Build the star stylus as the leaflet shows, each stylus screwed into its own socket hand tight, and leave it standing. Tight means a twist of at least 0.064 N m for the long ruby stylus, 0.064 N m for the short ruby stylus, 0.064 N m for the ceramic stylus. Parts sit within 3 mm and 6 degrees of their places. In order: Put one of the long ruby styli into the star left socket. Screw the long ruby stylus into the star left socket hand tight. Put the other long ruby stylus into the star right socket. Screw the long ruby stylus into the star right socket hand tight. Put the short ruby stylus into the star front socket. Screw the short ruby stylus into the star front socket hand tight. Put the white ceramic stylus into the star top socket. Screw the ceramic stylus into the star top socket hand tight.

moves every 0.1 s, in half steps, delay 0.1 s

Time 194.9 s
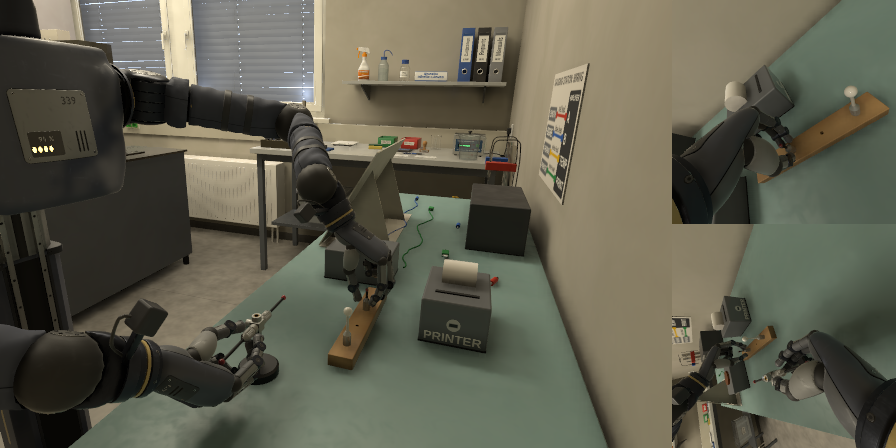C517 R471578374530500595567571479012t515533624i524561625m506559625r490540566l478539560e366536311 L516587421499600500406500533011t515466625i524439625m506440625r490460566l479461559e476516506

R500500500t500504500i500496500m500500499 Lt500495500i500504500m500505500
Rt500499500i500496500 Lt500499500i500501500m500501500
R500502500i500496500 Lt500494498i499502499m500502499r500500499
Ri500495500 L499498498t501488495i499504498m499505497r500500497l500500497
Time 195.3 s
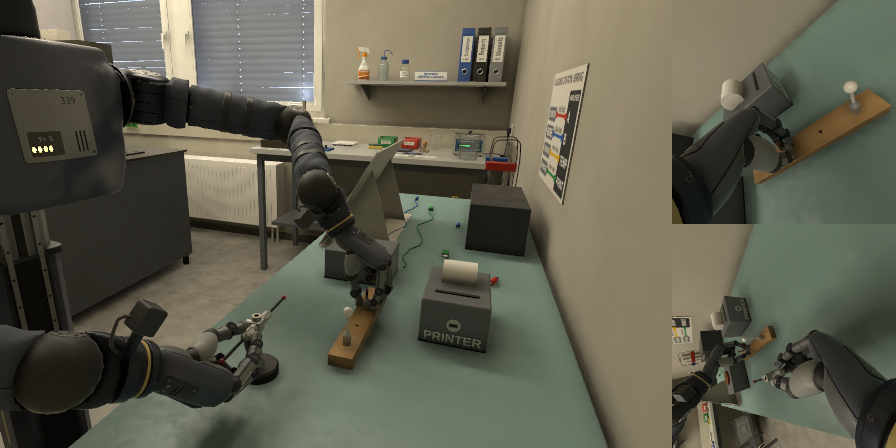C517 R471578374530500595568571479007t515535625i524556625m506559625r490540566l478539560e366536311 L516589421500600500406500533006t515464625i524442626m507444626r490460566l479461559e476517506

R500502500t500504499i499500500 L499492498t501485494i499506497m499507496
R498502501t501509498i499498499m500497499r500500499l501501499 L500484500i499507498r500500497
R498502501r500500497l501501497 L498474501t501490497m500506498r500500497l501499498
L495456498501502497500t501492498i498506499m500504499l501499498e503472505
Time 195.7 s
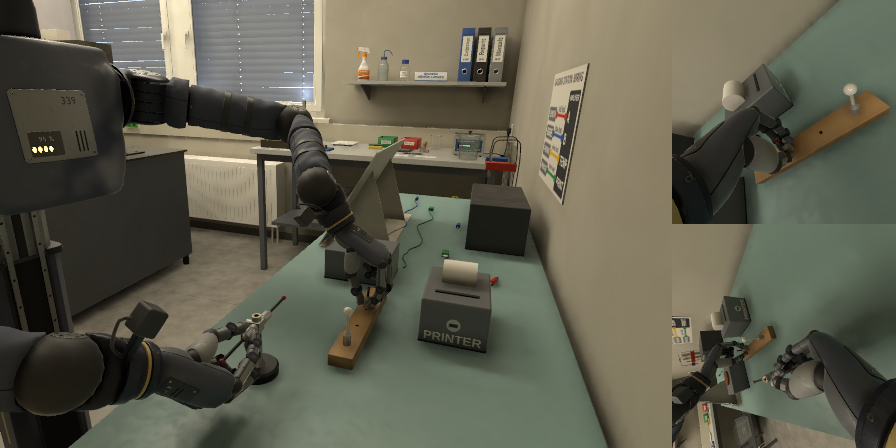C517 R471578374530500595568571479007t515535624i524554625m506558625r490540566l478539560e366536312 L516587421500600500406500533003t515461624i524441625m506445625r490460563l479461557e476517506

R500504500t500509497i499496498r500500497l501500497 L486442496505506493500i498507498r500500497l501499498
Rt500510497m500497499r500500497l501500498 L458450487515518482500m500504498r500500497l500500498
Rt501512496i498495498l501500498 L428468478525532470500t501490497l500500498
Rt501513496m499496498r500500497l500500498 L414478473529538466500t501489496i499507497r500499497l500500498
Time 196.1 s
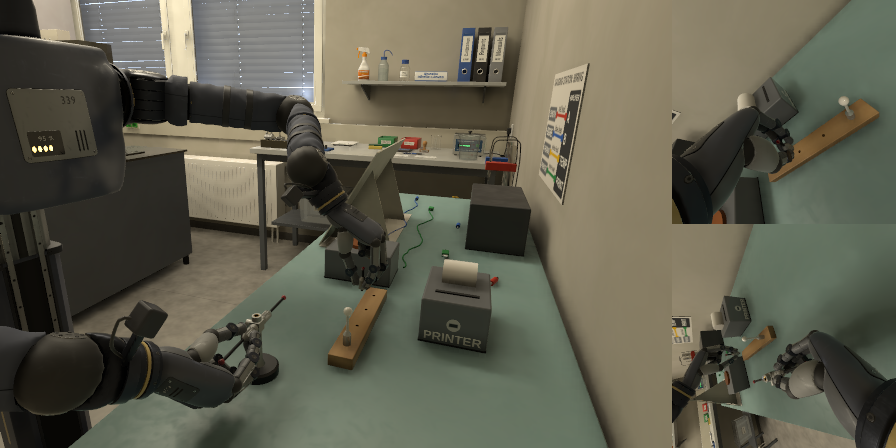C517 R471578374530500595568571479005t515535624i524554625m506557624r490540562l479539556e366537312 L511577420507600505408504539004t515462624i523442626m506445625r490460560l479460554e477511506

Rt501514495i498494498l500500498 L412482474531538465500t501487495i499508497m500505497l500499498
Rr500501497l500500498 L415482474530538463500e510488444
Rl500501498 L415484474528538464500r499499499l500499499e508488432
Rr500501498l500501498 L420492471529538466500e506490425
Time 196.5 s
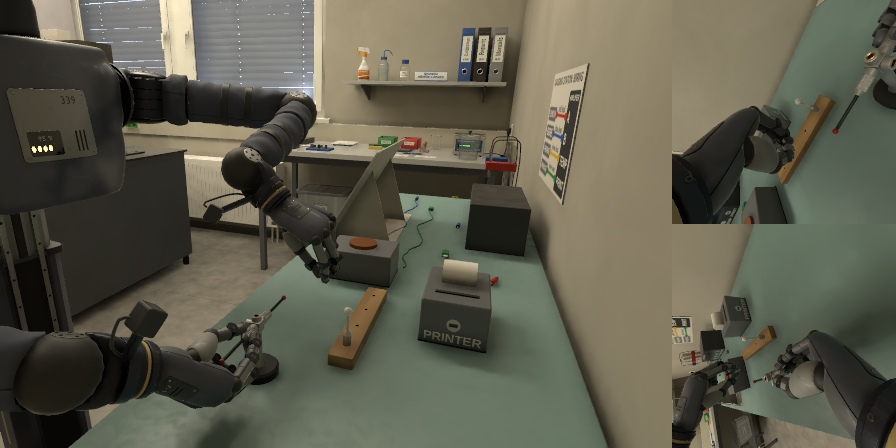C517 R471578374530500595568571479004t515536624i523554625m506557624r490540559l479540554e366537312 L494572415537591520427516566003t516462624i524442625m506445625r491459557l479459552e479509497

L428502469531538465500r499499499e502498418
L437510469531538465500e497498412
Rr500501499l500501499 L443516468529538466500t500489496m500505498r500499499
L445518467529538466500t500490497i498507498m500504499
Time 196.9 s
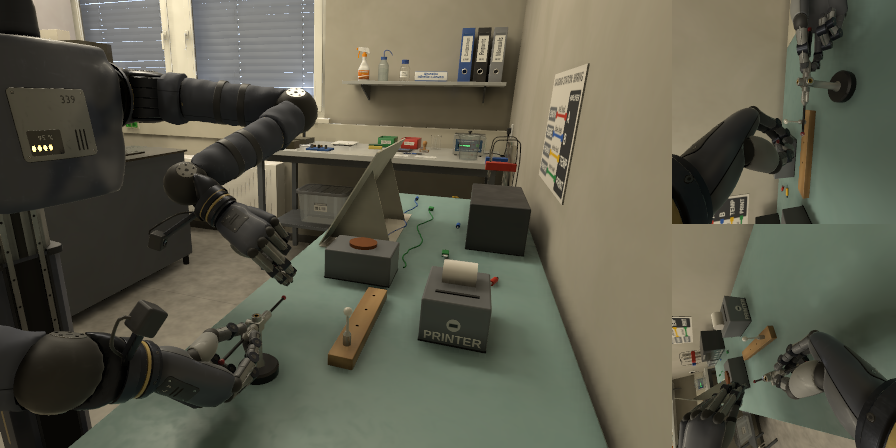C517 R471578374530500595568571479004t515536624i523554625m506556624r490541557l478541552e366537312 L478571408566571523454515588003t516462624i524442625m506445625r490458556l478458551e479508479

L446520466531538465500t500492498i498506498m500503499
Rt500514496r500502499 L447520468531538465500e479530434
L450520468529540466500t500491497e480550461
L458520471528540464500t500490497e484554479
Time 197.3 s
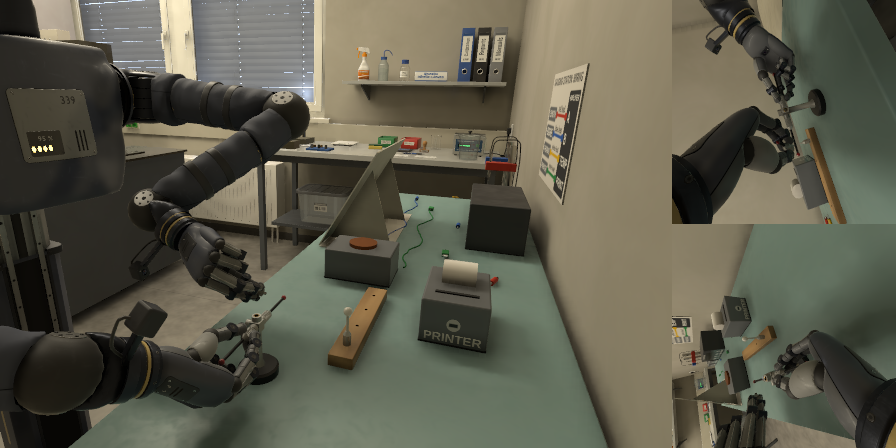C517 R471578374530499595568571479004t515536624i523554625m506556624r490542556l478542551e366537312 L467574400588545514484501599004t515463624i523442625m506445625r490457556l478458551e476511461

R500504500498500501500 L469518469528538464500e488548491
L478518469529538466500t501489496i499507497m499505497e492540502
L488516470529538466500t501487495i499508497e496532514
L493512474525534470500e499526519
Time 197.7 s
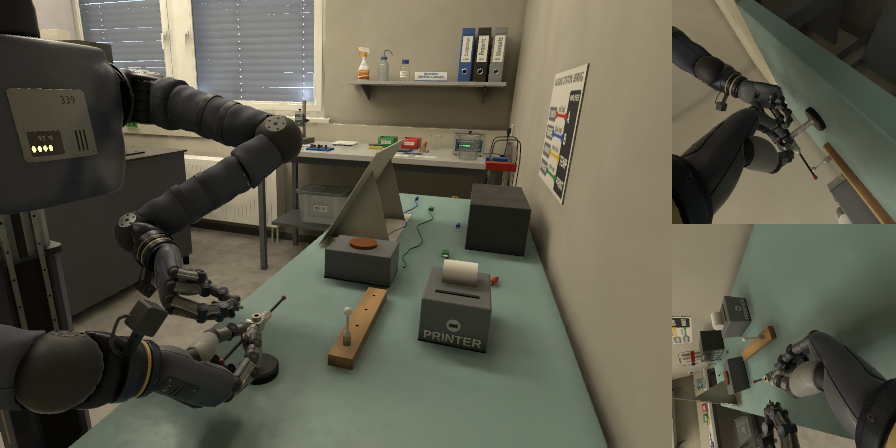C517 R471578374530500595568570479004t514536624i523554625m506557624r490543556l478542551e366536312 L460577392598519493511479597004t515462624i524442625m506445625r490457556l478458551e473522458

L495510480519528476500e500522521
L497506486514520483500e500514516
L500504491509512488500t501490497m500504499e501506511
L500502496505508493500t500492498i498506498m500503499e500506509
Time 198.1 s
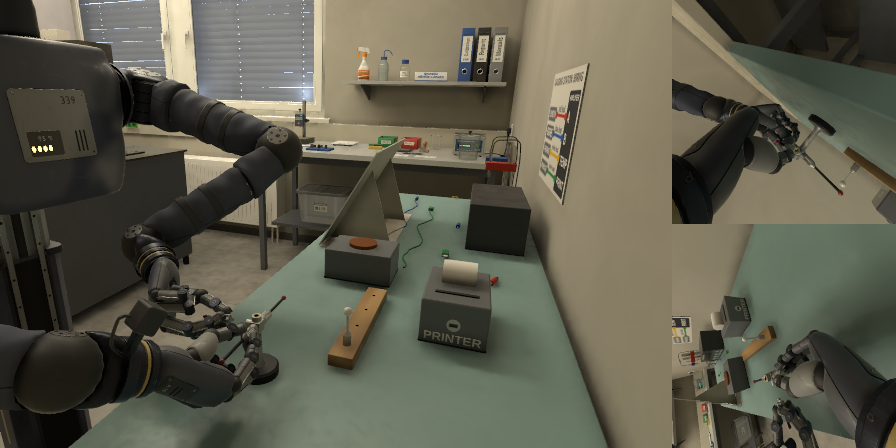C517 R471578374530500595568570479004t514536624i523554625m506557624r490543556l478542551e366536312 L459578387597503474525461589003t515462624i524442625m506445625r490457556l478458551e473527462

L501502497e500510512
L501500497502502499500e501512513
Lt501491497e500512512
L500500500
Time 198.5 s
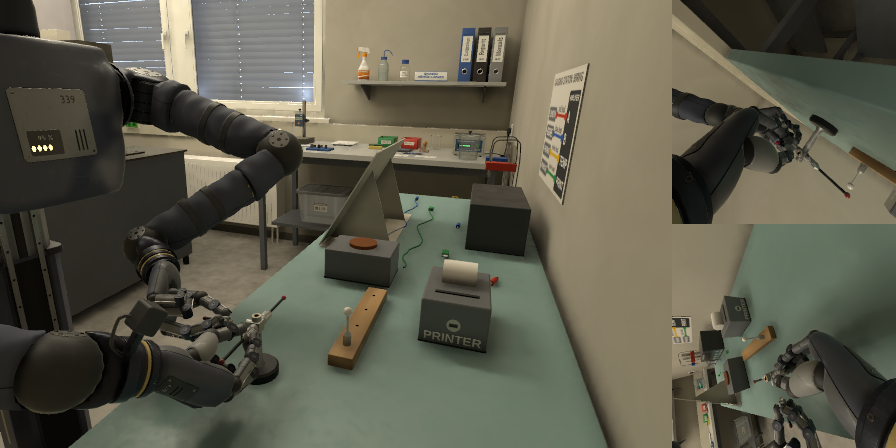C517 R471578374530500595568570479004t514536624i523554625m506556624r490543556l478542551e366536312 L459579386596500471527458587004t515463624i523442625m506445625r490457556l478458551e473529464

hold
hold
L511500499
L522498499501500502500
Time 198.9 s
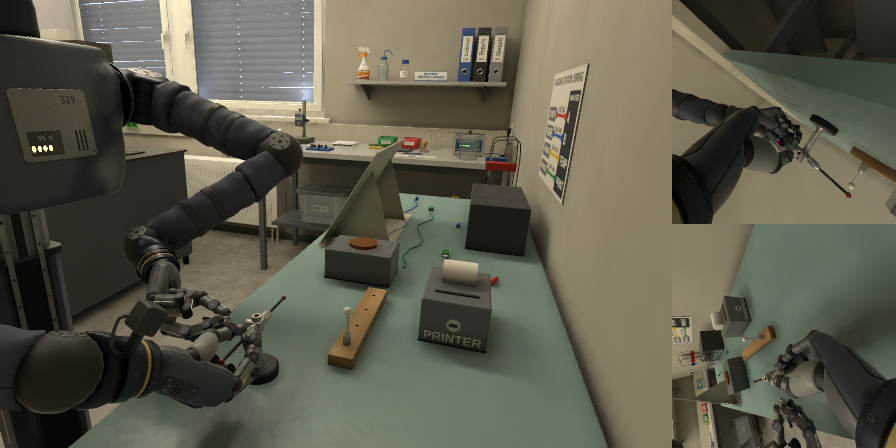C517 R471578374530500595568570479004t514536624i523554625m506557624r490543556l478542551e366536312 L459578386596500470527458587004t515462624i523442625m506445625r490457556l478458551e473530465

L524498498
Rt499514495i499494498 L519498494
L515500494
L511500496
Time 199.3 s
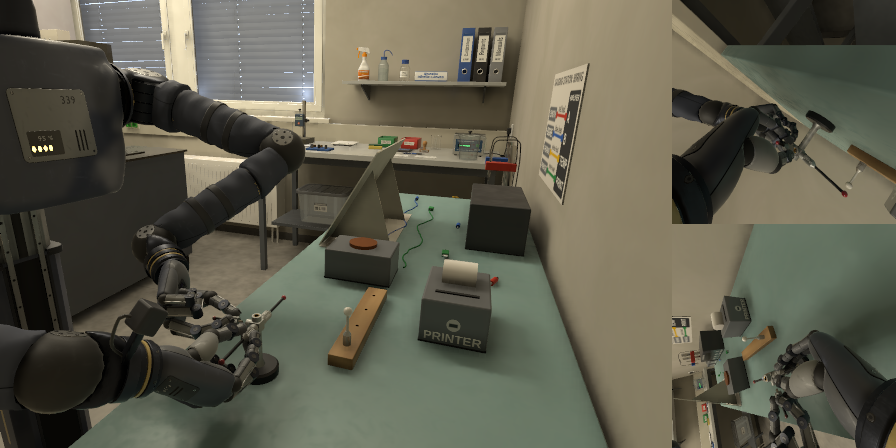C517 R471578374530500595568570479004t514536624i523554625m506557624r490543556l478542551e366536312 L463578385596501470527458586004t515462624i523442625m506445625r490457556l478458551e474528467

L511500499
L508500498502500499500
L505500497514500497500
L503500498532500491500
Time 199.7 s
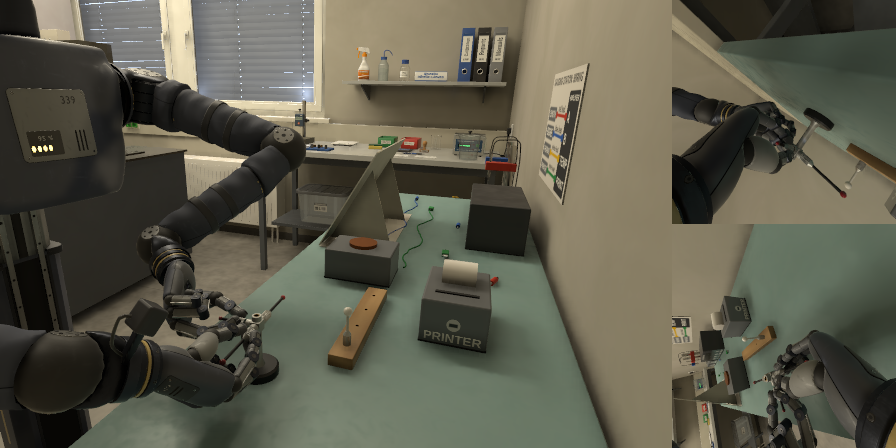C517 R471578374530500595568570479004t514536624i524554625m506557624r490543556l478542551e366536312 L465578385596501470527457586004t515463624i523442625m506445625r490457556l478458551e474527468

L503500498558500481500t500489496i499508497e497482470
L503498496579500474500t500487495m500504498e491504471
L503500496589500471500i499509497e484506454
L501500497592502472500
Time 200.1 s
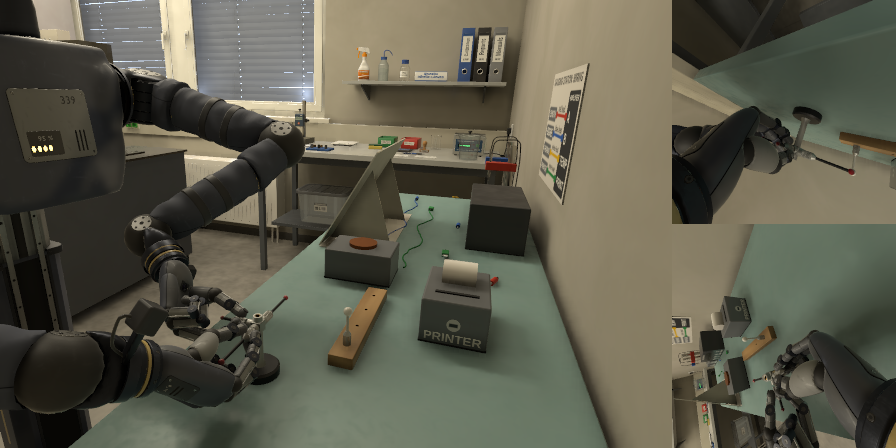C517 R471578374530500595568570478004t514537624i524554625m506557624r490543556l478542551e366536312 L465578384596500471519424562003t515462624i524442625m506446625r490457556l478458551e473525463

L500500496592502472500t501487496i498508497
L500500496586500473500
L495500498556498482500
L492500502526500493500e485512481
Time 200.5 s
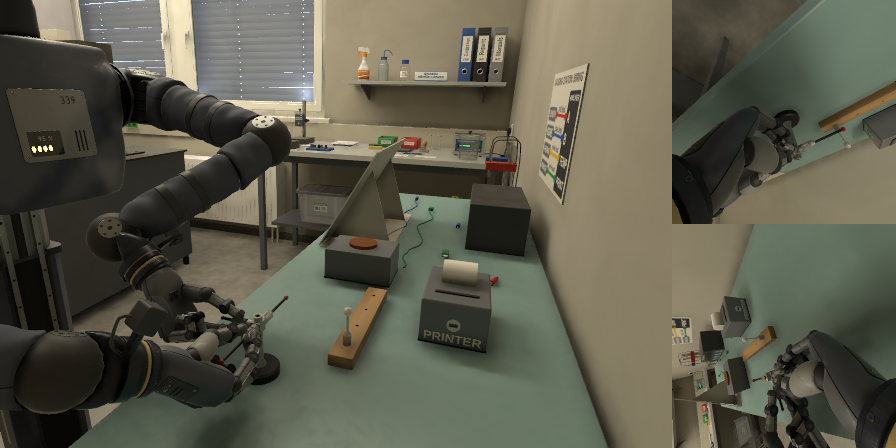C517 R471578373530500595568570478004t514537624i524554625m506557624r490543556l478542551e366536312 L465578384595500470500400500003t515462624i524442625m506446624r490457556l478458551e468520446

L493500504t501490496m500503499e494522501
Lt500491497i498507497m500502499e498516505
L495500503t501490496i498508497m500503498
Lt501488496i498509497m500504498
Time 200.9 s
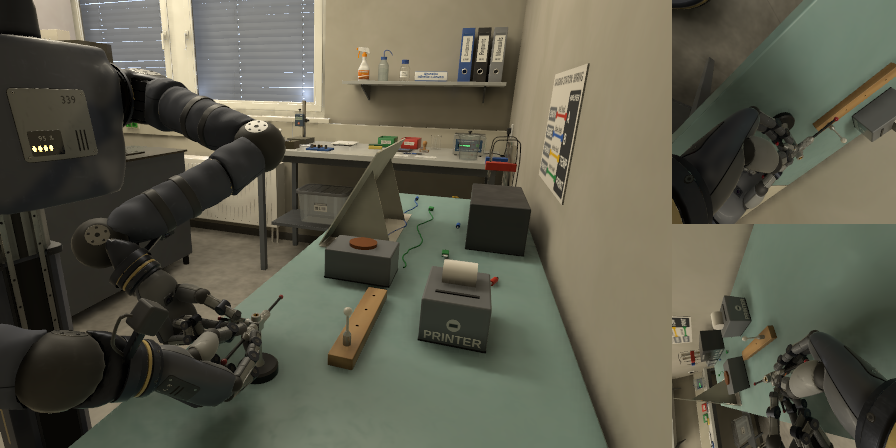C517 R471578374530500595568571479004t514536624i524554625m506557624r490543556l478542551e366536312 L464578384595501470497401489003t515462624i524442625m506445625r490457556l478458551e466523444

hold
hold
L504500500t501488496
L508500498t501491497i499507497m500503498
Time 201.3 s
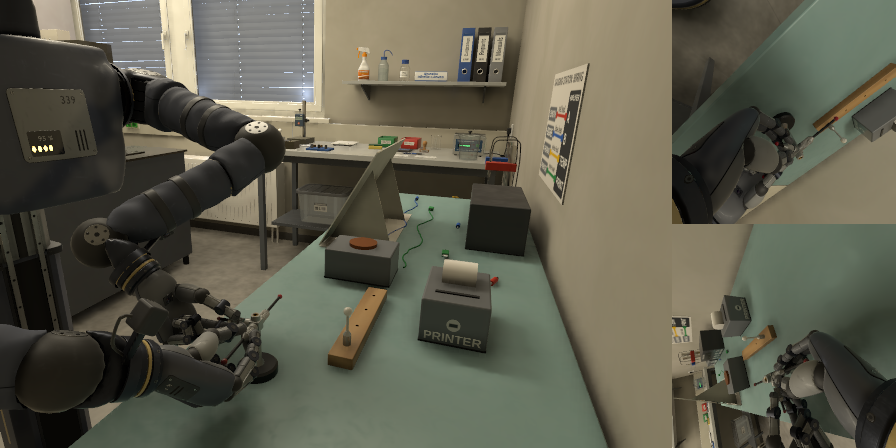C517 R471578374530500595568571479004t514536624i524554625m506557624r490543556l478542551e366536312 L464578384595501470497401489003t515462624i523442625m506445625r490457556l478458551e466523444

L508500498497500502500t500497499i500502499m500501499
L506500499484498504500t500501500i500499500m500499500
L504502500447498516500t500502500i500497501m500497501
L503502501413500528500i499498500
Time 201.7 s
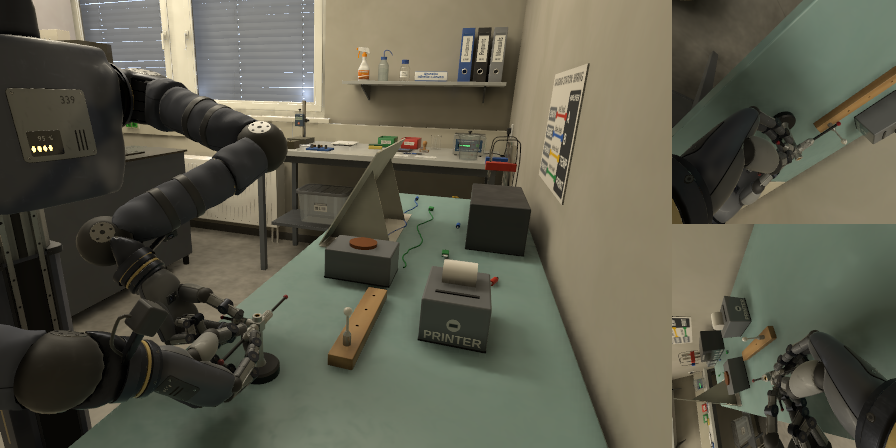C517 R471578374530500595568570479004t514536624i524554625m506557624r490543556l478542551e366536312 L465578384596500471500400499006t515464624i524441625m506445625r490457556l478458551e467523446

L502502503395500534500
L501502502390500536500i500501500m500499500
L500502500389502535500
L498502501389500535500e483572601
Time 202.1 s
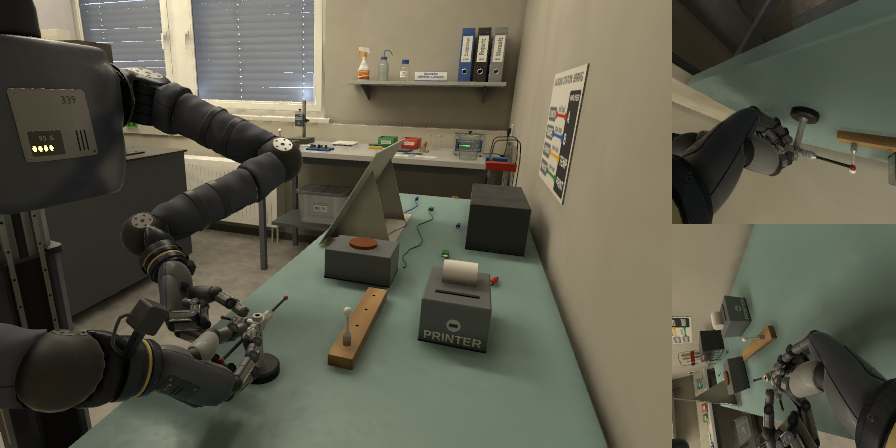C517 R471578374530500595568571479004t514536624i524554625m506557624r490543556l478542551e366536312 L466578384596501472522432570009t514465624i523440625m506443625r490457556l478458551e472532467

L498502501387500536500e470574581
L498502501391502534500t501500500i500505500m501504500r500502510l501503508e459572557
L498504501407502527500m501505500
L497504499431502520500i500506500m500505500
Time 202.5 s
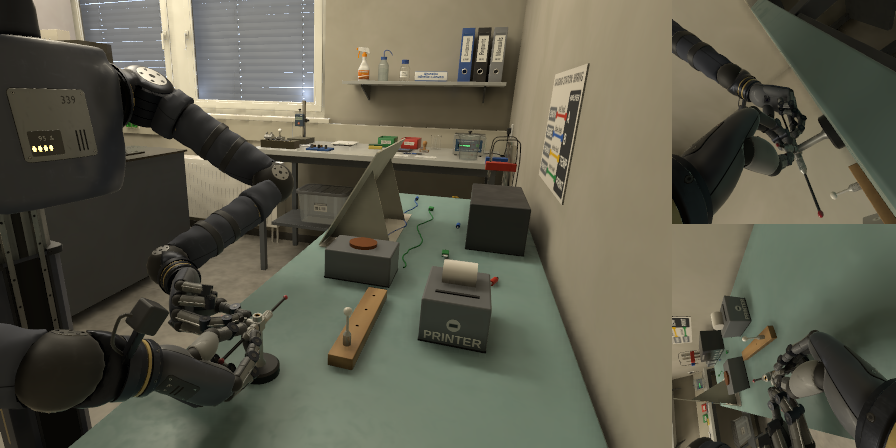C517 R471578374530500595568571479004t514536624i524554625m506557624r490543556l478542551e366536312 L466578385596502471528511595008t514466624i524442626m506444625r490459561l479460555e466548485

Lt501498500i500502499m500500499r500500503
L499502498503500498500t501492498i499503498m499502498r500501500e505496497
L500502500548500483500t502486496i499505498m500504497r500500497l500500498e526468493
L500500500587500472500t502484495i499507498m499506498l501500497
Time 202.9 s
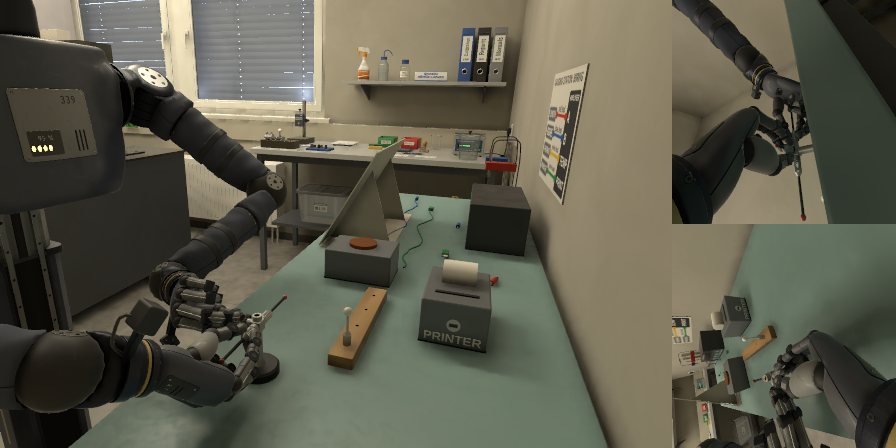C517 R471578374530500595568570479004t514536624i524554625m506557624r490543556l478542551e366536312 L465579384596501471528525593005t514465624i524444625m506446625r490460565l479461559e462553486

L502500499605500466500t502486495i499507497m500506497r500500497e541434463
L501500497609502466500i498509497r500500497l501499497
L501500497611502465500e527424409
L499500498613500464500t501487496r500500497l500500498
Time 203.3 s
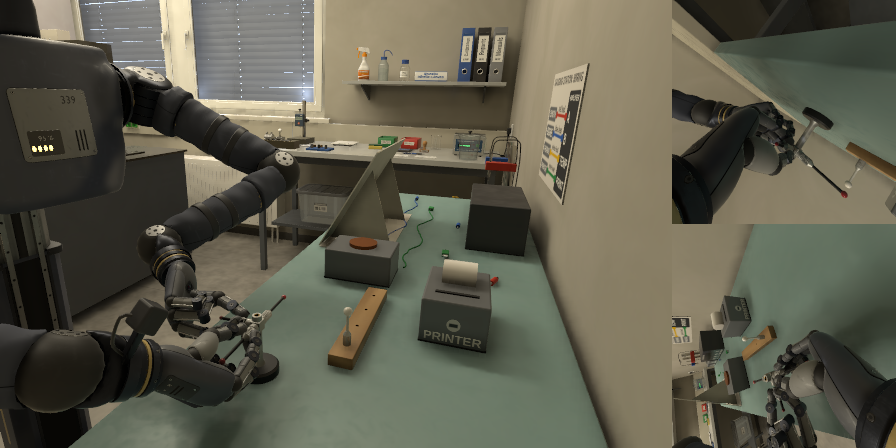C517 R471578374530500595568571479004t514536624i524554625m506557624r490543556l478542551e366536312 L466578384596500471525446580003t515464624i524444626m506447624r490460561l479461555e470540479

L499500498613500464500i498508497r500499497l500500498
L499500498609500466500
L500498500592498472500
L500498500569498480500t500490497i498506498m500504499r500500499l500499499e471476427
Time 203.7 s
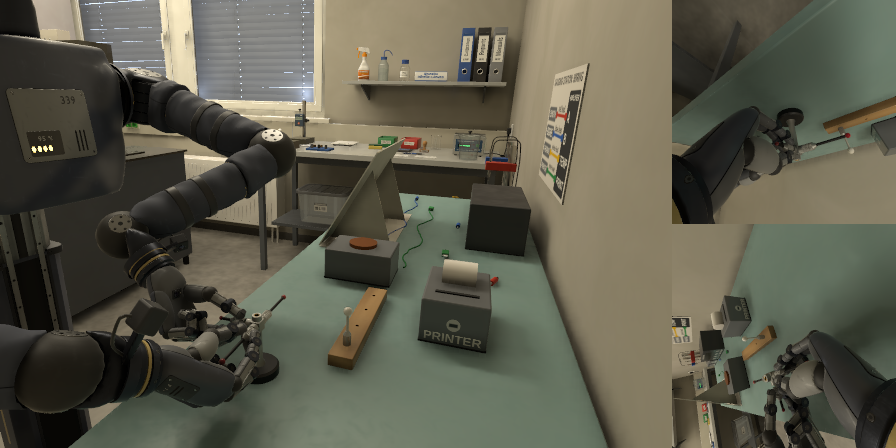C517 R471578374530500595568571479004t514536624i524554625m506557624r490543556l478542551e366536312 L465578384595500469504401513003t515463624i524444626m506446625r490459558l479461553e470527455

L500498500534498490500t500497499i499503499m500502499l500499500
L500498500496498500500t500501500i500499500m500499500r500500501l500500501
L501500502450498517500t500503500i500499500m500498500r500500501l500501501
L501500502411498529500t500503500i500498500m500498500
